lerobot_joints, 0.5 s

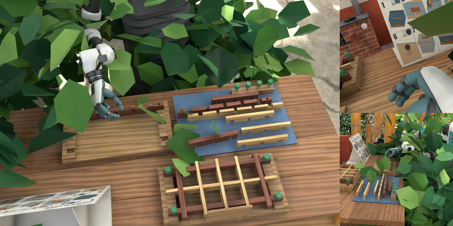R joints 6 24 112 19 -54 72, 552 -297 119, 54 57 -62, 73 -69 1, 23, tips 15 28 124, 24 66 125, 7 66 125, -10 41 66, -21 39 59. Torso joints 349. Base. Camera 1282 -297 1172, -53 14 -84, 31 95 -4
{"j1.pos": 6.3, "j2.pos": 23.7, "j3.pos": 112.4, "j4.pos": 18.6, "j5.pos": -54.3, "j6.pos": 72.1, "grip.pos": 24, "thumb_x.pos": 15.3, "thumb_y.pos": 27.9, "thumb_z.pos": 124.1, "index_x.pos": 24.1, "index_y.pos": 66.0, "index_z.pos": 125.2, "middle_x.pos": 6.6, "middle_y.pos": 66.1, "middle_z.pos": 125.4, "ring_x.pos": -9.8, "ring_y.pos": 40.6, "ring_z.pos": 65.5, "little_x.pos": -21.3, "little_y.pos": 39.2, "little_z.pos": 59.4, "t1.pos": 348.6, "forward.pos": 0.0, "left.pos": 0.0, "turn_left.pos": 0.0}

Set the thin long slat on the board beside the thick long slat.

{"j1.pos": 6.7, "j2.pos": 21.1, "j3.pos": 111.8, "j4.pos": 14.6, "j5.pos": -53.9, "j6.pos": 74.7, "grip.pos": 24, "thumb_x.pos": 15.4, "thumb_y.pos": 27.7, "thumb_z.pos": 124.2, "index_x.pos": 24.1, "index_y.pos": 66.1, "index_z.pos": 125.2, "middle_x.pos": 6.5, "middle_y.pos": 65.5, "middle_z.pos": 125.3, "ring_x.pos": -9.8, "ring_y.pos": 40.7, "ring_z.pos": 65.4, "little_x.pos": -20.7, "little_y.pos": 39.3, "little_z.pos": 59.8, "t1.pos": 348.6, "forward.pos": -0.1, "left.pos": 0.0, "turn_left.pos": 0.0}
